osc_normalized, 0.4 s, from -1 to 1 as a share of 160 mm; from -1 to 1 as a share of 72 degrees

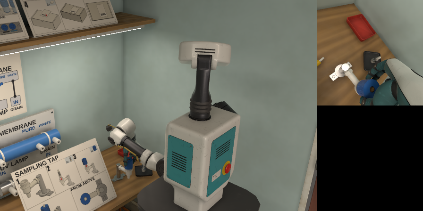R 529 -241 907, -7 27 -96, 24 -93 -28, 36, tips 16 21 124, 23 72 125, 6 72 125, -10 40 61, -21 40 55. Base. Camera -558 873 1902, 58 -71 -40, -77 -64 3

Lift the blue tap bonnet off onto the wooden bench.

[0.007, 0.009, 0.003, 0.005, -0.002, 0.700, 0.55, 0.000, 0.000, 0.000, 0.000, 0.000, 0.000, 0.000, 0.000, 0.000, 0.001, 0.003, -0.020, -0.003, 0.006, -0.015, 0.000, 0.000, 0.000]
